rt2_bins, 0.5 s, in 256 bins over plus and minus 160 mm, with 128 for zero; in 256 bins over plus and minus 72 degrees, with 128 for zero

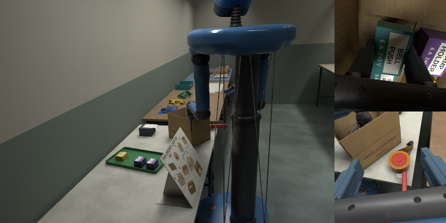R 410 -138 325, 18 87 -45, 98 -19 2, 94. L 369 190 57, 0 0 -100, -40 92 0, 49. Base. Camera -1455 800 850, 93 -21 -30, -24 -97 -7

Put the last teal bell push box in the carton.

0 128 128 128 128 128 128 0 128 128 113 128 129 128 93 128 128 128
